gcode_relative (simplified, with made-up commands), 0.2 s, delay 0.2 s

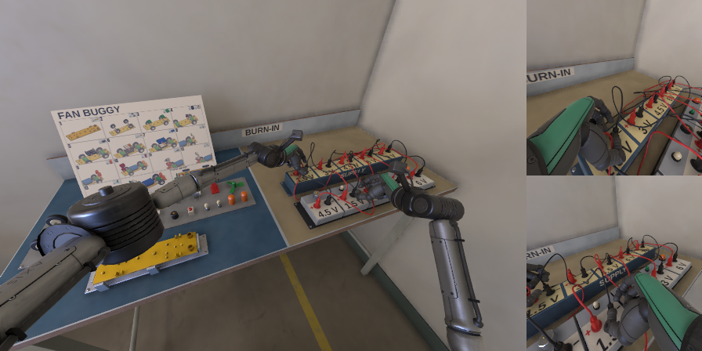R 582 -293 56, 44 53 -73, 81 -58 7, 7, tips 18 31 107, 18 61 108, 7 45 63, -10 43 56, -22 42 51. L 684 -151 69, -1 -70 -72, -99 9 -7, 15, tips 17 -26 106, 17 -67 107, 6 -44 73, -10 -40 65, -21 -39 59. Base. Head 0 31. Camera 161 0 472, 76 0 -65, 0 -100 0

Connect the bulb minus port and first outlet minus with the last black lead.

T1 G91 G1 X-1.8 Y-1.9 Z35.8 A0.0 B0.0 C0.0 S13.0
T1 M100 (middle) 0.0 -0.7 3.7
T1 M100 (ring) 0.1 0.4 -1.2
T1 M100 (little) 0.1 -0.3 1.9
T2 G91 G1 X0.2 Y0.6 Z31.8 A0.0 B0.0 C0.0 S12.2
T2 M100 (thumb) 0.0 -1.2 0.2
